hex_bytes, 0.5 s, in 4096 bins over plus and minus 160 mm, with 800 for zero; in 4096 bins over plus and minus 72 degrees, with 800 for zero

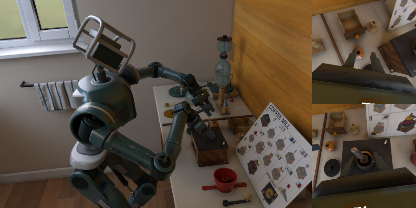R 204 810 1106, 61 77 17, 27 0 -96, 53. L 248 820 1310, 54 77 -33, -52 -1 -86, 40. Base. Camera 933, -3 50 87, 100 6 0

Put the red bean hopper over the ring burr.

7F6804770800800800655800800800800800800A22800800800
